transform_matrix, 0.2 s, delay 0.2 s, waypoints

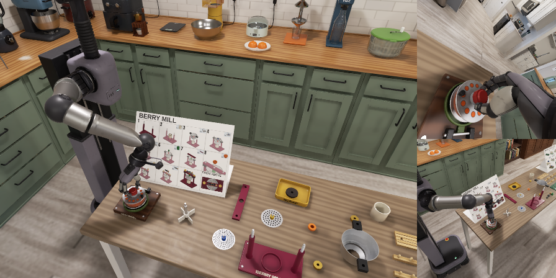R 450 -326 93, 0 0 -100, -37 -93 0, 23, tips 10 20 104, 20 56 105, 5 55 105, -8 35 48. Base. Camera 1029 -808 921, -35 68 -64, 89 45 -1
matrix: 0.929 -0.370 0.000 0.450 -0.370 -0.929 0.001 -0.326 0.000 -0.001 -1.000 0.093; gripper: 0.023; thumb: 0.010 0.020 0.104; index: 0.020 0.056 0.105; middle: 0.005 0.055 0.105; ring: -0.008 0.035 0.048
base: 0.000 0.000 0.000

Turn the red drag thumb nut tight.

matrix: 0.218 -0.976 0.004 0.451 -0.976 -0.218 -0.004 -0.327 0.005 -0.003 -1.000 0.093; gripper: 0.008; thumb: 0.016 0.041 0.098; index: 0.018 0.047 0.102; middle: 0.005 0.049 0.102; ring: -0.009 0.036 0.047
